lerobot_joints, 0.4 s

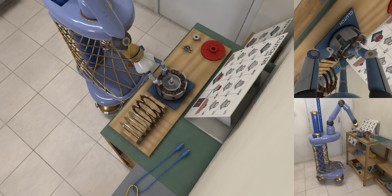R joints 49 31 28 123 -113 -12 67, 537 -108 908, 54 20 -82, 76 30 57, 36, tips 0 -26 147, 22 14 146, -22 14 147. Torso joints 538. Base. Camera 858 -518 1838, -29 29 -91, 78 63 -5
{"j1.pos": 49.0, "j2.pos": 31.0, "j3.pos": 28.2, "j4.pos": 123.0, "j5.pos": -112.9, "j6.pos": -12.1, "j7.pos": 67.0, "grip.pos": 25, "thumb_x.pos": 0.0, "thumb_y.pos": -25.9, "thumb_z.pos": 146.8, "index_x.pos": 21.8, "index_y.pos": 13.8, "index_z.pos": 146.4, "middle_x.pos": -21.5, "middle_y.pos": 13.8, "middle_z.pos": 146.6, "t1.pos": 538.1, "forward.pos": 0.0, "left.pos": 0.0, "turn_left.pos": 0.0}

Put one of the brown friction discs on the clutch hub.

{"j1.pos": 63.5, "j2.pos": 34.1, "j3.pos": 41.8, "j4.pos": 126.6, "j5.pos": -99.8, "j6.pos": -8.6, "j7.pos": 48.6, "grip.pos": 19, "thumb_x.pos": 0.0, "thumb_y.pos": -25.0, "thumb_z.pos": 146.4, "index_x.pos": 17.0, "index_y.pos": 9.7, "index_z.pos": 146.4, "middle_x.pos": -16.6, "middle_y.pos": 9.3, "middle_z.pos": 146.7, "t1.pos": 537.2, "forward.pos": 0.0, "left.pos": 0.0, "turn_left.pos": 0.0}
